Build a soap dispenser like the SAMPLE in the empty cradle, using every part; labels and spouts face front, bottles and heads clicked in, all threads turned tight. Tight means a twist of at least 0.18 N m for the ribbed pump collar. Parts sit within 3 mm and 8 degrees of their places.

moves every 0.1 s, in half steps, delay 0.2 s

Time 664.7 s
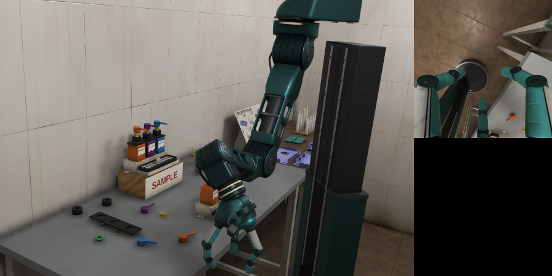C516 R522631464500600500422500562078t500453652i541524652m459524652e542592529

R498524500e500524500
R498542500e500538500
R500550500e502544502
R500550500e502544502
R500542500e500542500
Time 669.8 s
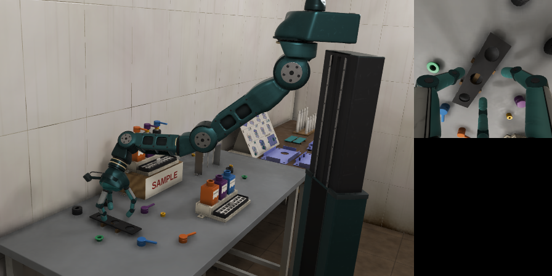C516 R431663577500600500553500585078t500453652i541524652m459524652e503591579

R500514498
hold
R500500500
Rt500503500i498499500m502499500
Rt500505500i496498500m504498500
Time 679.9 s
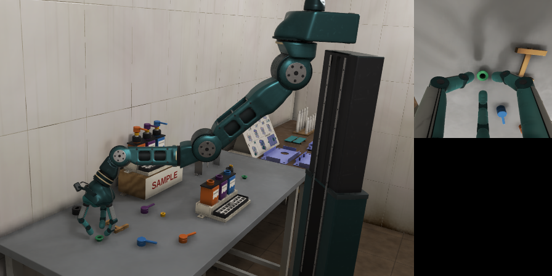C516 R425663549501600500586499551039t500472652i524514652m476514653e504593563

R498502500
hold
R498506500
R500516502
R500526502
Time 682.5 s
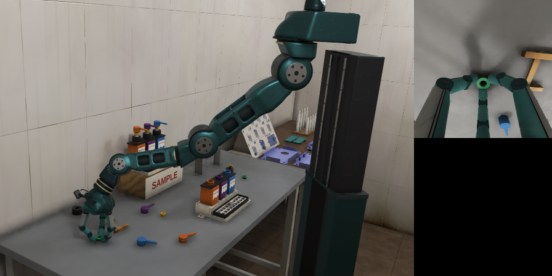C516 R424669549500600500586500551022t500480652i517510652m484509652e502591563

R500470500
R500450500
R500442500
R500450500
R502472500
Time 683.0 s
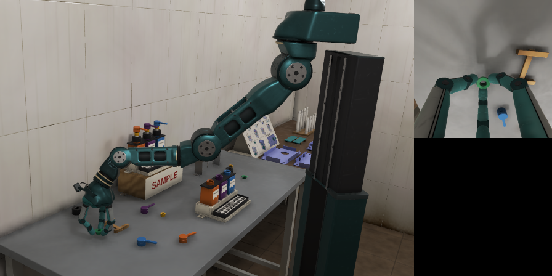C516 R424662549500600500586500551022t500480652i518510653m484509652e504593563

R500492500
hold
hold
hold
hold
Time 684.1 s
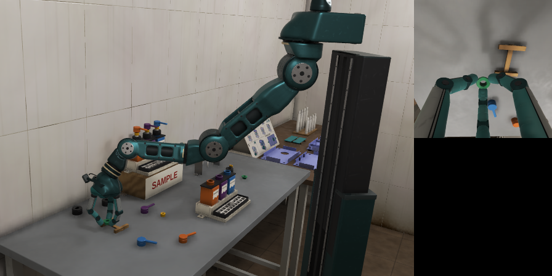C516 R432658557501600500588499547022t500480652i518510653m484509652e512594567

B440502464
B444502466
R496502498 B452501470
B464501478
B478500487
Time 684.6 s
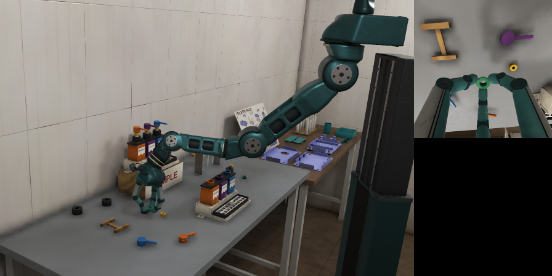C516 R463657582500600500594500535022t500480652i517510652m484509652e542594580

R492504498i496496498m503498499
R490506498
hold
hold
hold
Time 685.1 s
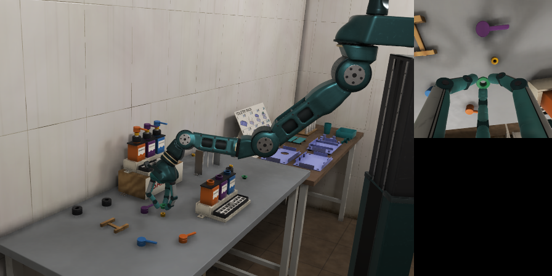C516 R471657586500600500595500532023t500480652i517510652m484509653e553594584

hold
hold
hold
hold
hold
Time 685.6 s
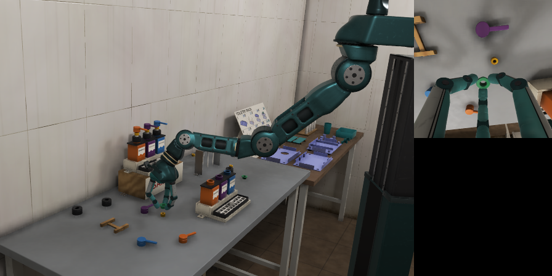C516 R471657587500600500595500532023t500480652i517510652m484509653e553594584

R514488507500502500500
R531472518500504500500
R553456531500506500500
R568442539500510500500
R582440546500512498500
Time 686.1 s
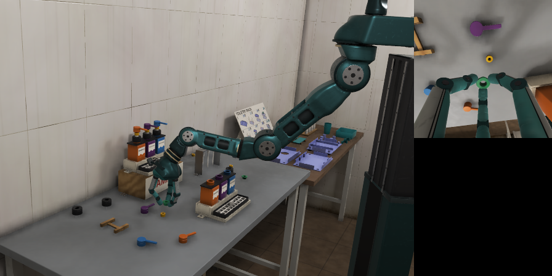C516 R475653589500600500595500530023t500480652i517510652m484509653e556597584

R590442550500514498500
R593446555500516498500
R593450555500516498500
R586460550500516498500i496496498
R574472542500514496500t500502500i496496498
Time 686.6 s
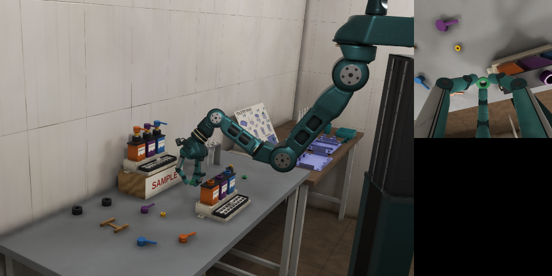C516 R498637602499600500598501518023t500480652i517510652m484509653e572607587

R549490528500510496500i496496498
R525504515500506498500i496496498
R510508506i496496498m504497498
R502504502500500498500i496496498m504497498
Ri496496498m504497498
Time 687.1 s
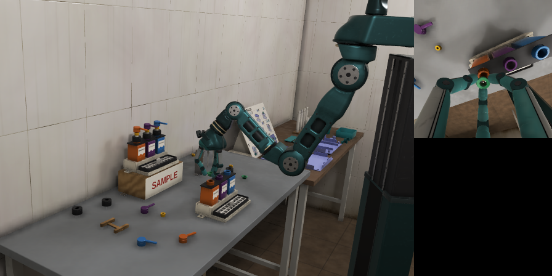C516 R512633610499600500600501508023t500480652i517510652m484509653e580611590

Ri496496498m503497499
R500502498i496496498
R500514498i496496498
R500526498i496496498m503497498
R500524500i496496498m503497498
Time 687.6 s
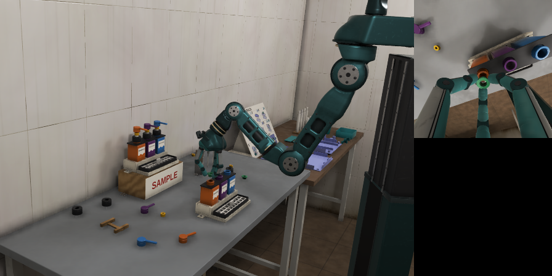C516 R512634610500600500600500509023t500480652i517510652m484509653e581611590

R498512502i497496498m503497498
R498504500i497496498
R498502498i497496498m503497499
R502502496t500503499i497496498m503497499
R504502498i497496498m503497499
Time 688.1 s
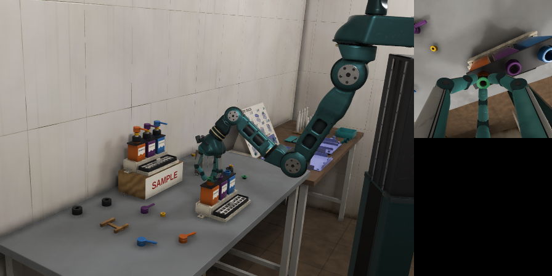C516 R511638610500600500600500509022t500480652i517510652m484509653e582612589

Ri497496498m503497498
R502500504i497496498m503497498
R500502504i497496498m503497498
R498504502i497496498m503497498
R498506500i497497499m503497499
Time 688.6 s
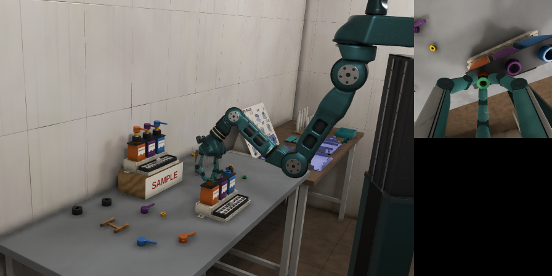C516 R512638610500600500600500509022t500480652i517510652m484509653e583612589

R500506498i497497499m503497499
Ri497497499m503497499
R500502500i496496498m503497498
Ri496496498m503497499
Ri496496498m503497499
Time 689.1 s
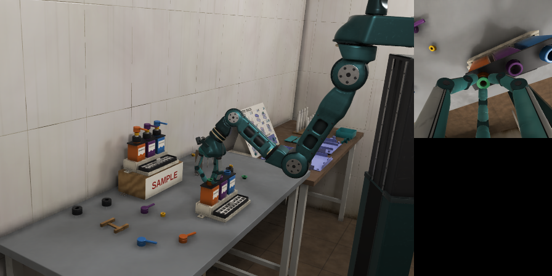C516 R512639610500600500600500509022t500480652i518510652m484509653e583612588

Rt500502499i497497499m502498499
Rt500501500i499499500m501499500
Rt500499500i501500500m499500500
Rt500498500i501501500m499501500
Rt500498500i502501500m498501500
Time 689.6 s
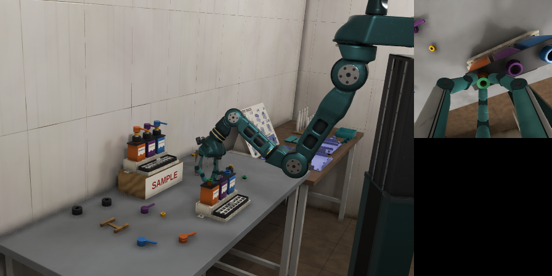C516 R512640610500600500600500509023t500480652i518510653m484509653e583612588

Rt500497500i502501500m498501500
Rt500496500i504502500m494504500
Rm494504500
Rm496502500
Rt500499500
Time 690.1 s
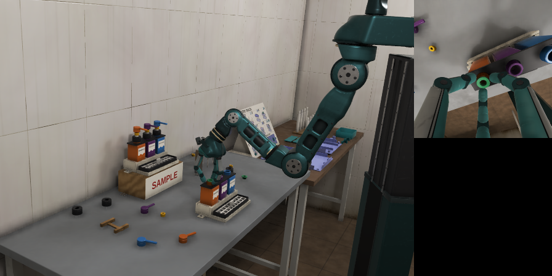C516 R512640610500600500600500509031t500475653i521512653m480512653e583612588

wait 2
R506488496
R514472491500498500500
R537458478500492500500
R558456465500488500500t500498500i502501500m498501500
R572482455500484500500
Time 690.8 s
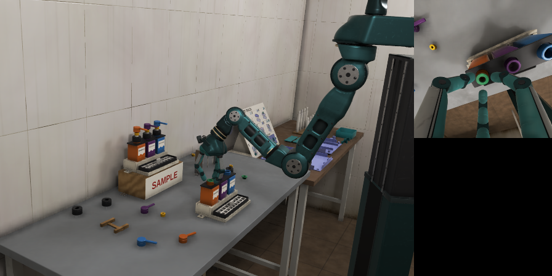C516 R513637609500600500600500509036t500474653i523513653m477513653e583612588

R576520454500482498500
R572560455498482498500
R566584461498484498500
R562592463500484500500
R558588465500486500500
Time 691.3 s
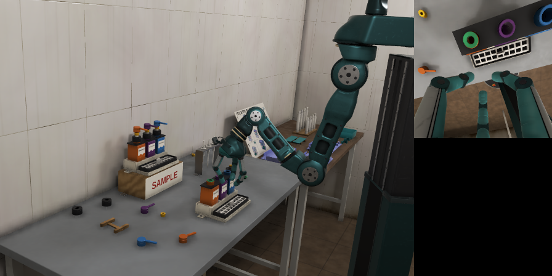C516 R531638598500600501597500523040t500472653i524514653m475514653e598617582

R545570472500488500500
R531544483500492500500
R514522493
hold
hold
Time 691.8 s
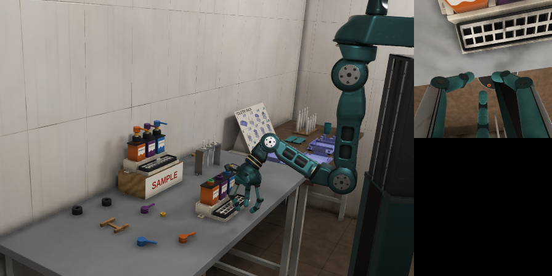C516 R544657590500600501594500534040t500472653i524514653m475514653e620618573

R500500500
hold
B499500495
B498500485
B497500473
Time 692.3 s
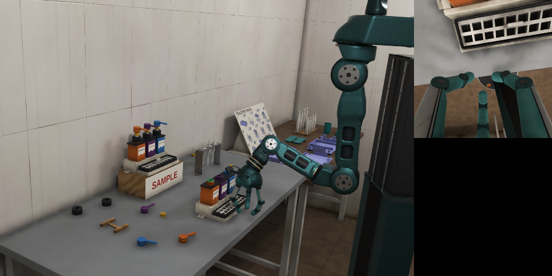C516 R545658590500600500594500535040t500472653i524514653m475514653e620618573

B497500462
B496500452
R500500502 B494500443
B493500436
B493500430
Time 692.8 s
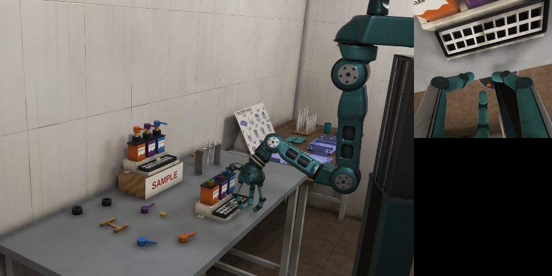C516 R548658599500600500597500524040t500472653i524514653m475514653e622618574

R502498500 B492501424
B491501421
B491501419
B492501418
R500500500 B492501419
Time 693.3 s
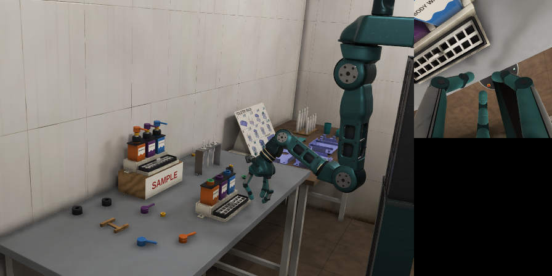C516 R561658620500600500600500498040t500472653i524514653m475514653e625618576

B492501422
B492501426
B493500432
B493500440
B494500448
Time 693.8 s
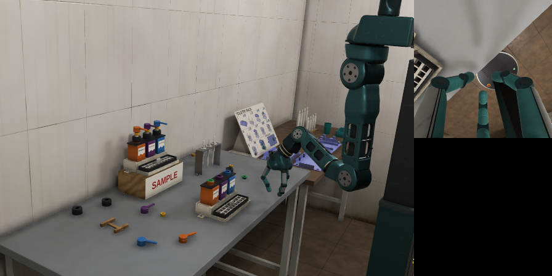C516 R581658638500600500595500470040t500472653i524514653m475514653e630618578

B495500457
B497500468
R498500500 B498500479
B499500490
R498500500 B503500498
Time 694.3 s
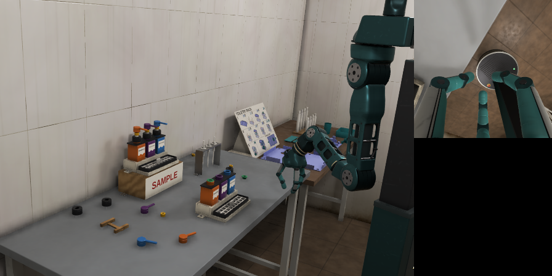C516 R596658646500600500588500453040t500472653i524514653m475514653e633618578

B513500501
B526500502
B538500502
B548500503
B556500502
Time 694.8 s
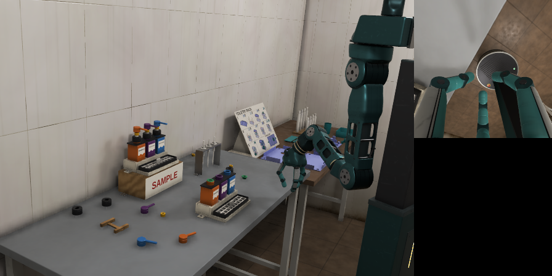C516 R595658650500600501587500451040t500472653i524514653m475514653e630618582

B562500501
B565500501
B565501501
B563501500
B559500498
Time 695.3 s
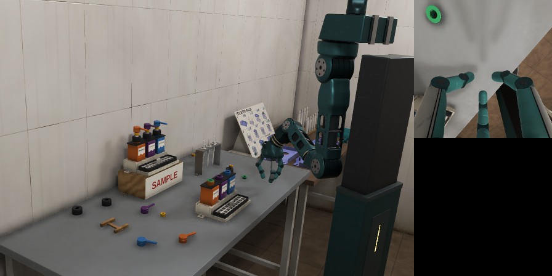C516 R575658674500600500587500451040t500472653i524514653m475514653e611618605

R500500498 B552500498
B542500500
B531500500
B519500499
B508500500
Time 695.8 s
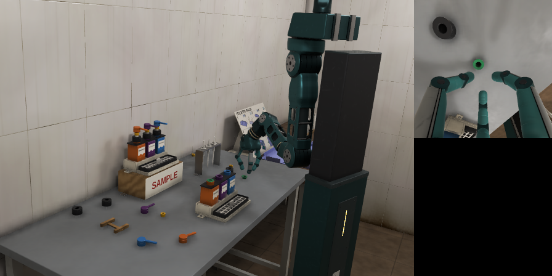C516 R555658697501600500587499451040t500472653i524514653m475514653e592618628

hold
hold
hold
hold
hold
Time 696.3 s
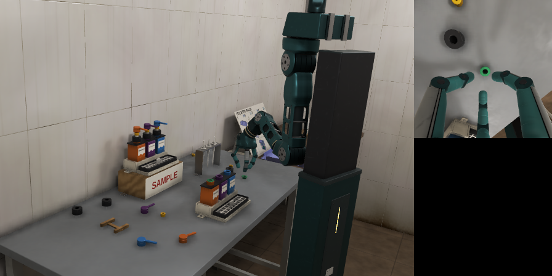C516 R553658700500600500587500451040t500472653i524514653m475514653e589618632

hold
hold
R502500498
R504510502
R506518506500502500500
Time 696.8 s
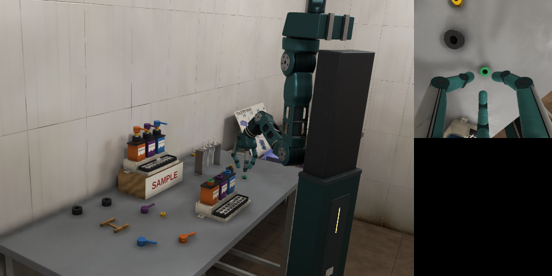C516 R553658700500600500587500451040t500472653i524514653m475514653e589618631

R506522506
R504522504
R502514502
hold
hold
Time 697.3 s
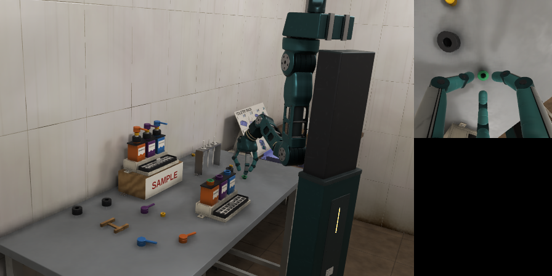C516 R554662701500600500587500450040t500472653i524514653m475514653e589618631

hold
R500512500
R500526500
R500530500
R500526500
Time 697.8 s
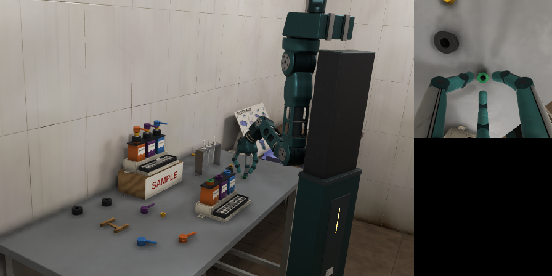C516 R554665701500600500587500450040t500472653i524514653m475514653e589618631

R502516500
hold
hold
Rt500503500i497498500m503498500
Rt500505500i495497500m505497500
Rt500505500
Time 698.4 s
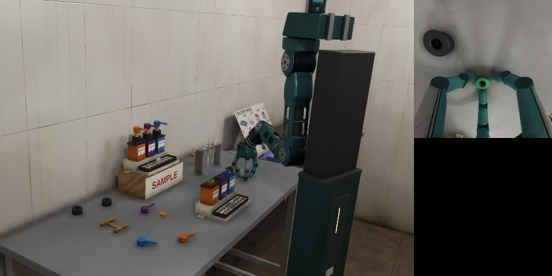C516 R554669701500600500587500451040t500472653i524514653m475514653e589618630

Rt500505500i495497500m505497500
Rt500505500i495497500m505497500
Rt500505500i495497500m505497500
Rt500505500i495497500m505497500
Rt500502499i497498498m503498498
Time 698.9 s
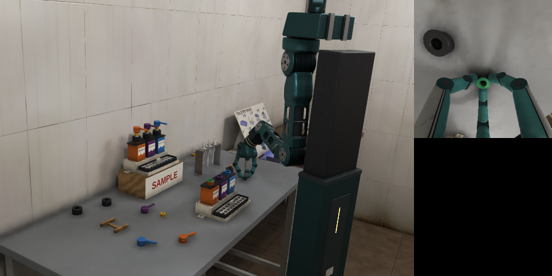C516 R554669701500600500587500450024t500480653i518510653m482510653e589618630

Rt500503498i495497497m505497497
hold
hold
Rm504498498
hold
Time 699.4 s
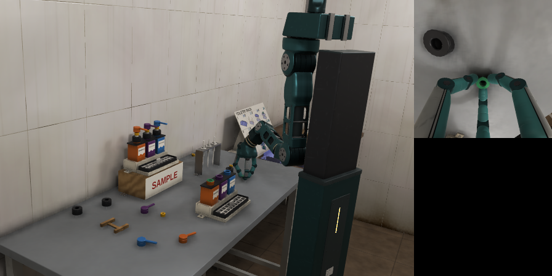C516 R554669701500600500587500450022t500480652i517510653m483510653e589618630

R498498498
R494486490500498500500
R491472480500492500500
R480454455500482500500
R469436430500472500500
R462428414500462500500
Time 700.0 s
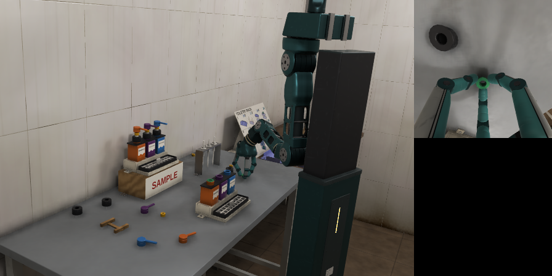C516 R553666699500600500588500453022t500480652i517510653m483510652e590618629

R460428408498458500500
R459428406498454500500
R456428408498450500500
R450438411498446500500
R442450415496446500500
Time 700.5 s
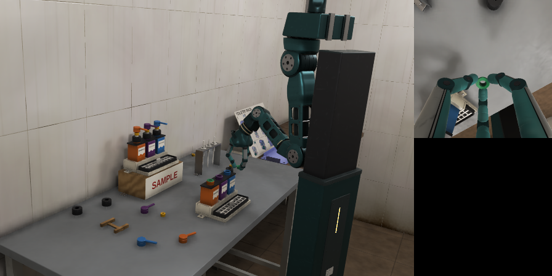C516 R543648677500600501599500485022t500480652i517510653m483510652e597617625

R438460409496442500500
R439468399498440500500
R448474385498440500500
R460476378496442500500
R470484384496448500500
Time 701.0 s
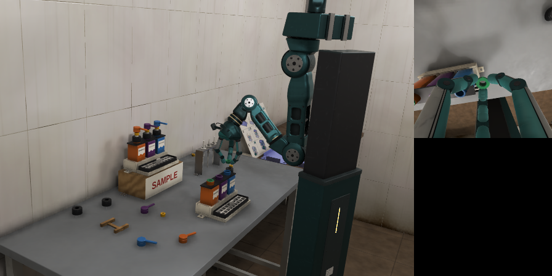C516 R529635653501600502593499536022t500480652i517510653m483510652e592618637

R475494401496456500500
R481506433496472500500
R486514465498486502500
R493512488498494502500
hold
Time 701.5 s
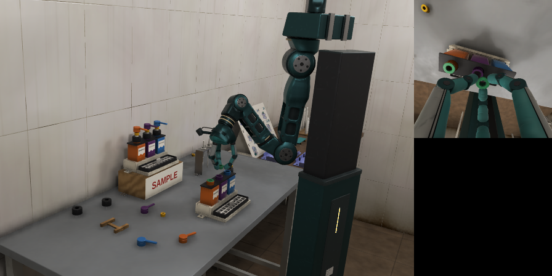C516 R521632626501600501570499571022t500480652i517510653m483510652e582618639

hold
R500514498
R500526498i496497498m503497499
R500522500
R498512502
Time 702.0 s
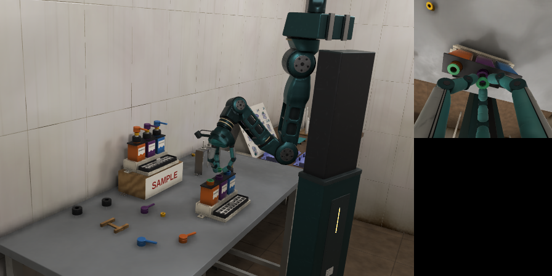C516 R520635624500600500569500573022t500480652i517510653m483510652e583619639

R498504500
R498502496
R500502496
R504502498
Rt500504498i497497498m504497498
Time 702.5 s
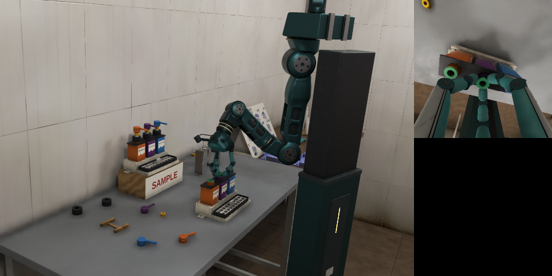C516 R520638624500600500569500573022t500480652i516509653m483510653e586619639

R502500504i498497499m503497498
R498502504i498498499m503497498
Rt500503499i498498499m503497498
R498504498i498497499m503497498
R500508498i498497499m503497498
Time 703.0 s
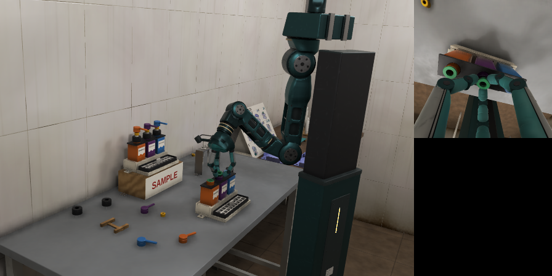C516 R520639624500600500569500573021t500481652i516509652m483510652e586619640

Ri498498499m503496499
Ri498498499m504496498
Ri498498499m503496499
Ri498498499m503496498
Ri499498499m502498499
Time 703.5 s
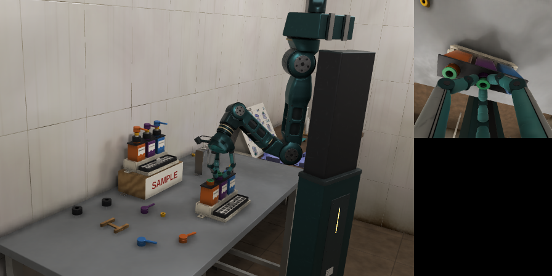C516 R520639624500600500569500573020t500482652i515509652m483510652e587619640

Rt500501500i500499500m501499500
Rt500499500i501500500m499500500
Rt500498500i501501500m499501500
Rt500497500i502501500m498501500
Rt500497500i503502500m497502500
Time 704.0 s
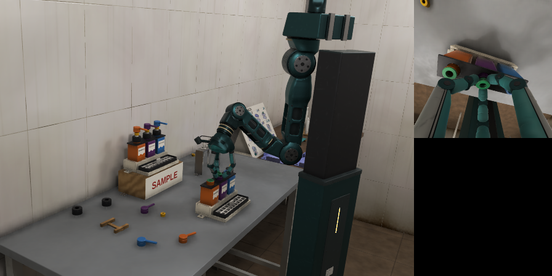C516 R520640624500600500569500573020t500482652i516509652m483510652e587619640

Rt500495500i506504500m495503500
Rt500495500i506504500m495503500
Rt500496501i504502501
Ri502501501
hold
